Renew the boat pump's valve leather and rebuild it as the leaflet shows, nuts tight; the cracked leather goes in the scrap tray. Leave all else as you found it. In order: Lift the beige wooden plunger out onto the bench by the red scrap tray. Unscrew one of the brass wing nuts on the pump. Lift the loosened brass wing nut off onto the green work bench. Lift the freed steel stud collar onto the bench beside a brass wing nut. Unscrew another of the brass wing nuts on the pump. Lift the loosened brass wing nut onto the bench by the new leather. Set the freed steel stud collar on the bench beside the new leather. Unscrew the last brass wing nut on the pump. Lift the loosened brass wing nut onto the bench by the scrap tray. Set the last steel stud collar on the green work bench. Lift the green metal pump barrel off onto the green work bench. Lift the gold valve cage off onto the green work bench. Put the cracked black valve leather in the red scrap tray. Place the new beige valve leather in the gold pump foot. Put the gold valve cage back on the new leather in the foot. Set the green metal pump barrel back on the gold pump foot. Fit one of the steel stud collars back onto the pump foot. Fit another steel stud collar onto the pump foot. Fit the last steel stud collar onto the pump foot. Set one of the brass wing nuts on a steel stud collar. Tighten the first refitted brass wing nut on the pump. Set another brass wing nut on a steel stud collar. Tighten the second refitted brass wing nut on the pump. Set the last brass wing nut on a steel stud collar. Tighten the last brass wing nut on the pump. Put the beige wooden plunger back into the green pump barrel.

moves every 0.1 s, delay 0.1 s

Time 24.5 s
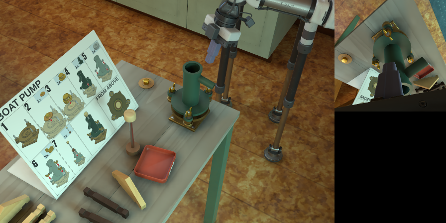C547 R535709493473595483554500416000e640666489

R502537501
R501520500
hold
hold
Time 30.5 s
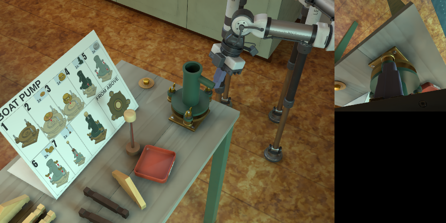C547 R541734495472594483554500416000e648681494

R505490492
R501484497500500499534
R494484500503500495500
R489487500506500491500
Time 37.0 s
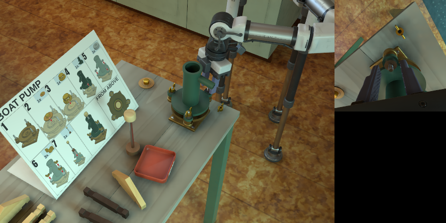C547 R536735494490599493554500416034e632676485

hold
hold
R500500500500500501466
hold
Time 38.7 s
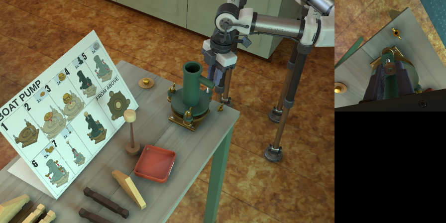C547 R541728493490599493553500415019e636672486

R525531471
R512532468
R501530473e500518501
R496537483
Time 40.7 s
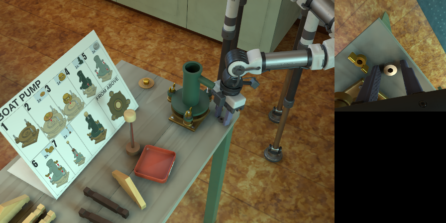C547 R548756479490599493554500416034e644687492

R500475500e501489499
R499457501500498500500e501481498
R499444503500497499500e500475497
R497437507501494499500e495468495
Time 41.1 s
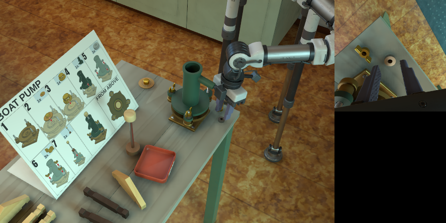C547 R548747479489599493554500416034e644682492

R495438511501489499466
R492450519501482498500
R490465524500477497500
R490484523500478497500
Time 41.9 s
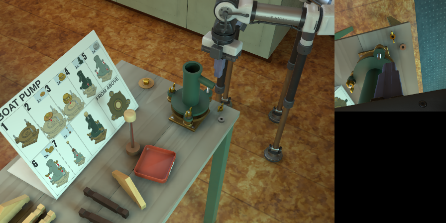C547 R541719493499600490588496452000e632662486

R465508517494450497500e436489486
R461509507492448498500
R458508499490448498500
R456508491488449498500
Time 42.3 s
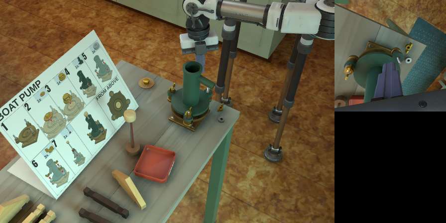C547 R528722500512598487598490519000e607658480

R456507486487452499500
R463506484488461500500
R473504486491472501500
R486502492495485501500
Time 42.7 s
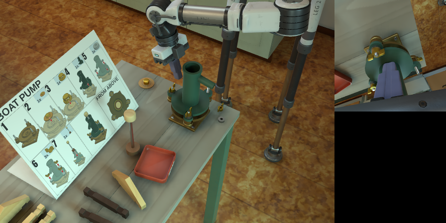C547 R510725496526595483564496576000e582656481

hold
R500500499
hold
hold
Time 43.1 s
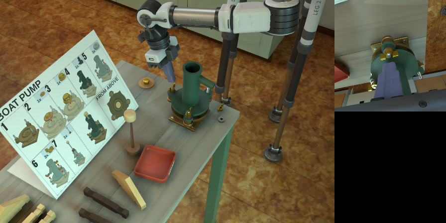C547 R507726494527595483554500584000e578656482

hold
R492507506
R485515511
R486523510
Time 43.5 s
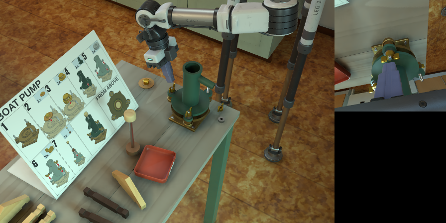C547 R505727495527595483554500584000e577657482

R493525504
R495517494
R494506486
R503500479
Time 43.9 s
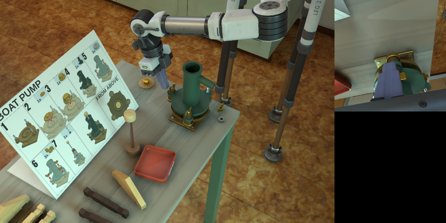C547 R501735495527595483554500584000e572662482

R516500476
R527500486
R531500500
R525500518
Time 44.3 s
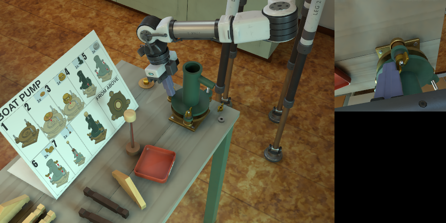C547 R508735488527595483554500584000e578661481

R514499528
R496500531500500499500
R479500524
R470500508e470508506
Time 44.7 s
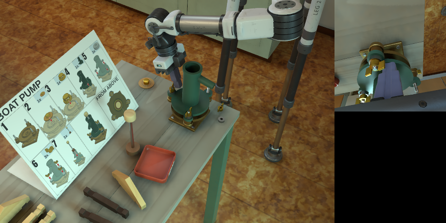C547 R511735498527594482554500584000e581660480

R470500491
R480500476
R492499469
R511499471
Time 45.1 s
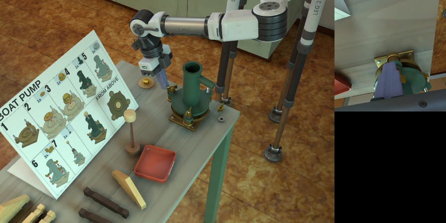C547 R501735494528594483554499584000e572662482

R526499480
R532500498
R527500517
R512500529
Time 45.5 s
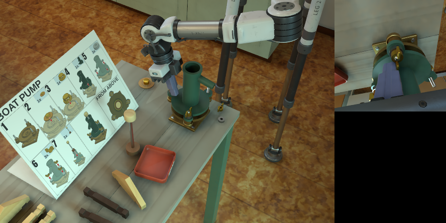C547 R510735489527595482554500584000e581661480

R498501532
R481500525
R470500514
R469500495
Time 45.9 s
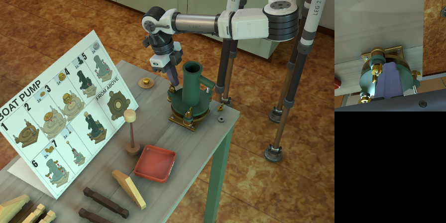C547 R508735499528595482554500584000e578660481

R477500478
R494500469
R512500471
R527500481
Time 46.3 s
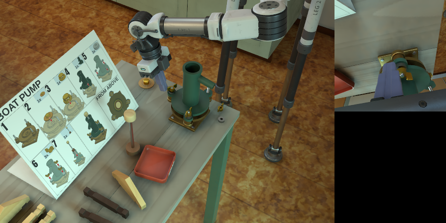C547 R501735491528595483554500584000e571661482

R533500494
R529500512
R518500526
R500500531
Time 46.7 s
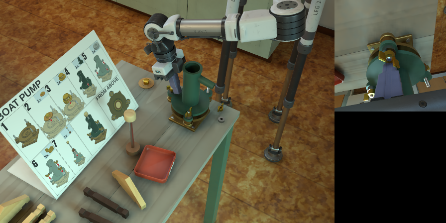C547 R512735491527595482554500584000e582660480

R482499526
R471500513
R468500497
R476500480
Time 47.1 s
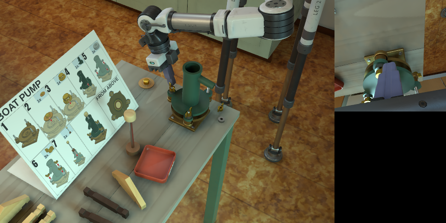C547 R505734499528594482554500584000e575660482

R488500470e498504500
R508500470e516503495
R524500477
R531500494
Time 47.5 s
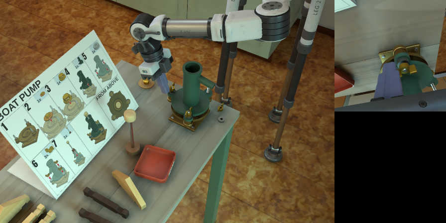C547 R503734489528595483554499584000e573662482

R529500512
R517500527
R504500532
R485500527
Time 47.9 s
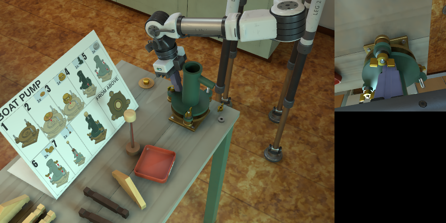C547 R512734494527595482554500584000e583660480

R473500517
R474500502
R484499492
R496499496
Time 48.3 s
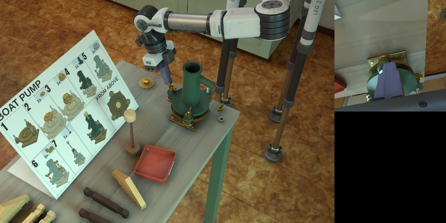C547 R503734499528594482554500584000e573661482

R503497506
R504490508
R502484502500500501534
R503483495503500505500
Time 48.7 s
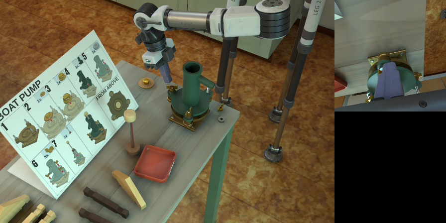C547 R504731500527595482554500584000e573660482

R505487489506500509500
R506491485507500511500
R505496486507500512500
R503499491505500508500
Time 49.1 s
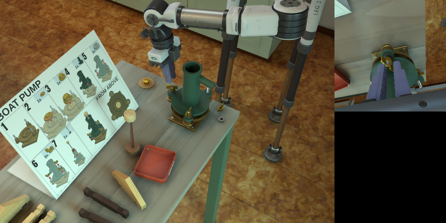C547 R506726495515598490554500584020e583659480

R502500496
hold
hold
hold
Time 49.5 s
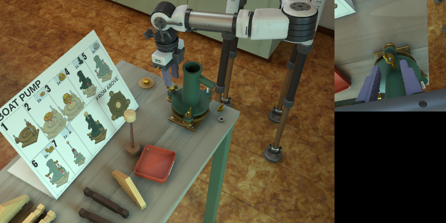C547 R506726494510599493554500584034e589660479

hold
R500510500
R500519500
R500521500
R500516500
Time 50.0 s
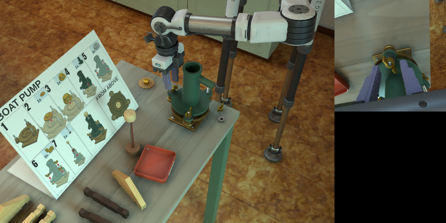C547 R506731494511599493554500584034e589662479

R500509501
hold
hold
R500499499500500500466
hold
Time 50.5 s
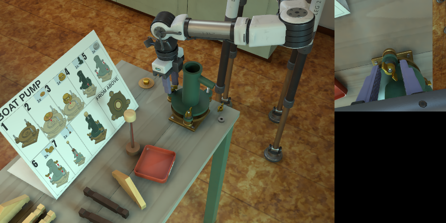C547 R506734494510599493554500584034e589664479

R500500500
hold
hold
hold
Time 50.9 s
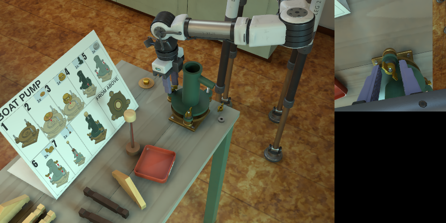C547 R506734494511599493554500584024e589664479

hold
hold
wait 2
R500489500
R500479501
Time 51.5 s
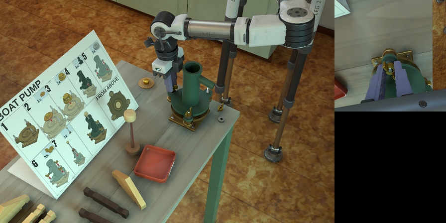C547 R506734494511599493554500584016e589664479

R498477508
R496485515
R494497521
R493511522
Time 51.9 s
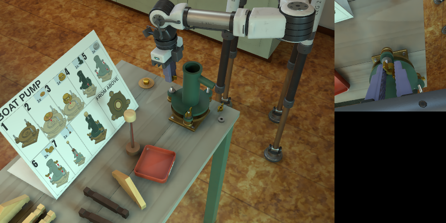C547 R505726498510599493554500584016e588660479

R493534522e487521499
R495552520
R497559513
R498554507
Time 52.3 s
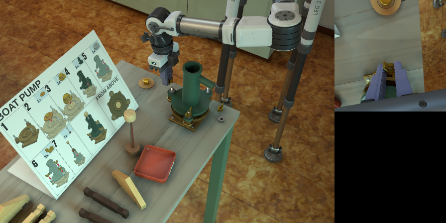C547 R503742507511599493554500584016e582667479

R499540503
R500524501
R500510499500500501500
hold
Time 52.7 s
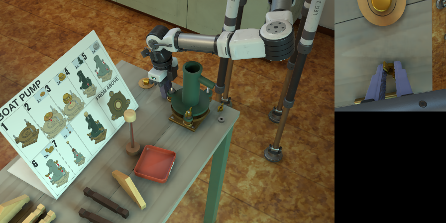C547 R503756508511599493554500584016e579676480

hold
R500501500
R500501500500500500518
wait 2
R500500500
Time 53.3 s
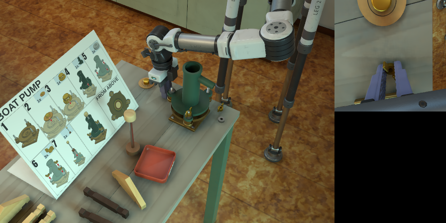C547 R503756508510599493554500584018e579676480

hold
hold
R500498500
R500490500
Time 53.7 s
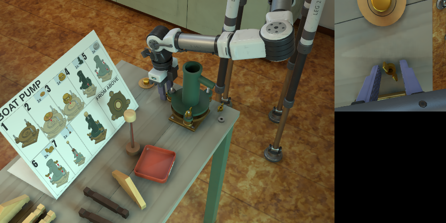C547 R503756508510599493554500584034e579676480

R500480499
R499469498
R496464496
R491468489
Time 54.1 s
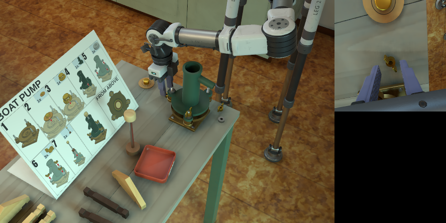C547 R502749507510599493554500584034e580672480

R488475481
R496477475
R507475472
R518478477
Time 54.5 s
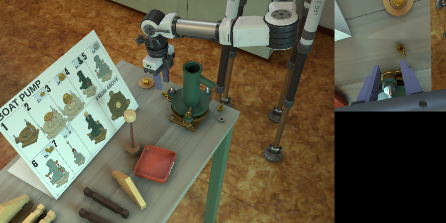C547 R499737501510599493554500584034e580666480

R521484486
R515492495
R506497498
hold
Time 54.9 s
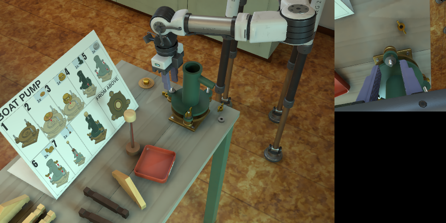C547 R506730494510599493554500584034e589662479

hold
R500509500
R500518500
R500520500e498513499
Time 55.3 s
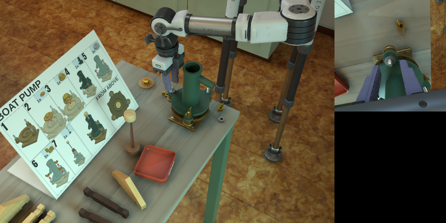C547 R507732494510599493554500584034e589662479

R500515501e499512499
R500508500
hold
R500501500
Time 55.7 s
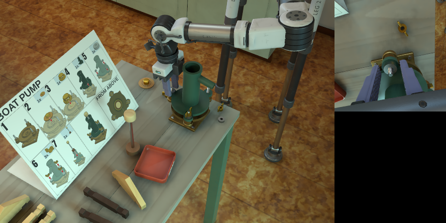C547 R507737494510599493554500584034e589666479

R500500500500500500466
hold
hold
hold
hold
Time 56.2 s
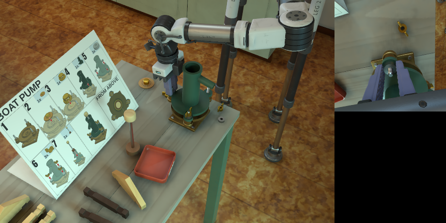C547 R506737494510599493554500584021e589666479

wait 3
R500490500
R500479500
R498470502
R494471503
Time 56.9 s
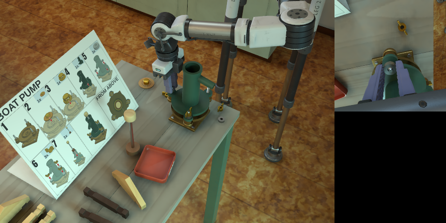C547 R506733494510599493554500584021e589664479

R483487508
R473509513
R469534516
R472552514
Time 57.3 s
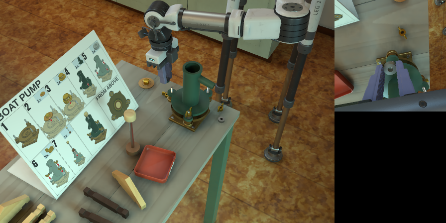C547 R500728497510599493554500584021e583662480

R481559509
R490556505
R497541502
R499525501
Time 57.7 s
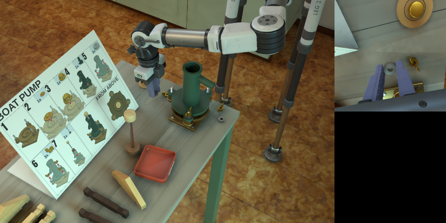C547 R492750501511599493554500584021e572673482

R500511500
hold
hold
R500501500
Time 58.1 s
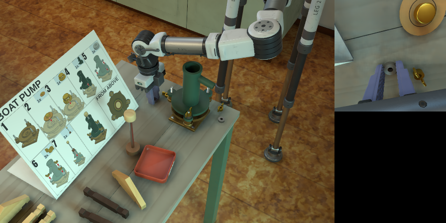C547 R492756501510599493554500584021e571676482

R500501500501500500513
hold
R500501500500500500500
hold
R500497500
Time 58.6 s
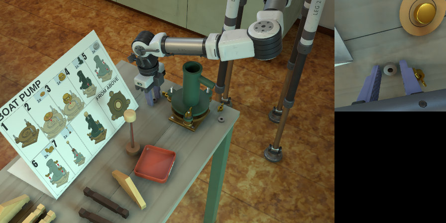C547 R491757501510599494554500584034e571677482

R500486499500499500500
R501474497500497500466
R502469492501491501500
R502470486502484502500
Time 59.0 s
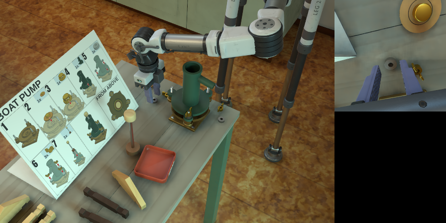C547 R492751501510599494552500585034e572674482

R503478483502480502500
R504485481502476501500
R508486474503466500500
R512482466505455500500
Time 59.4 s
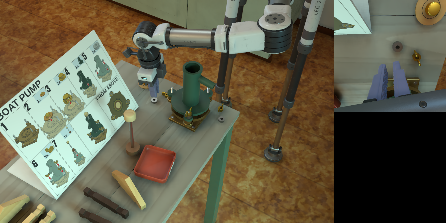C547 R493742495509600499527498596004e577670480

R518479462505448498500e525497496
R523477464506445496500e525498496
R528477468506445494500e529493497
R531477472506446493500e530488498
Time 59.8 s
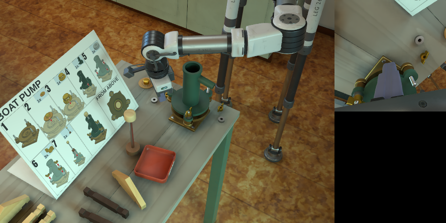C547 R500733480508599513458491590000e586669479

R533480477506450491500e528491499
R531481481506456490500e524491500
R525487487505467492500
R518493492503478494500
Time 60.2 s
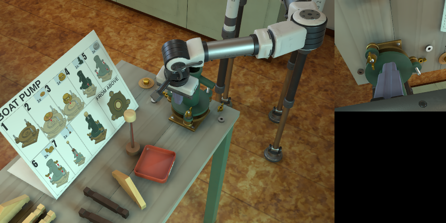C547 R513724470505596527408494540000e598665478

R512504495502486496500
R509512496502489497500
R506511498501494498500
R503504499500498499500
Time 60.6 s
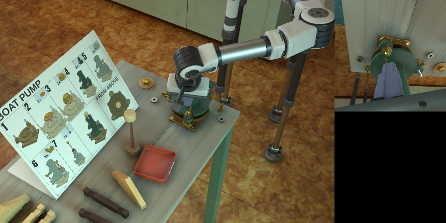C547 R518725467504595532401499515000e602665478

hold
hold
R508506494
R516513490
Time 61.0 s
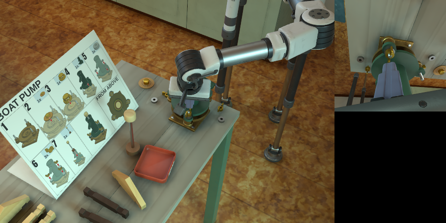C547 R519726467504595532401500513000e603665478

R514521491
R507524498
R503517507
R502506515
